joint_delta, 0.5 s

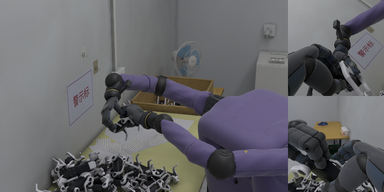R joints 121 77 -90 98 129 -64 13, 520 -327 1054, -19 61 -77, 94 33 3, 56, tips 17 2 106, 26 74 107, 7 74 107. L joints 106 -9 -82 79 -144 21 -128, 500 -297 1079, 29 -70 -66, -16 64 -75, 23, tips 17 -19 105, 26 -58 106, 7 -58 106. Torso joints 213. Camera 1238 1220 1778, -44 -83 -34, -88 48 -1

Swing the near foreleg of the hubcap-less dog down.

R508493511473506474496519t500492500i500511500m500511500 L499500500501499500500485t503471489i500520491m500510497
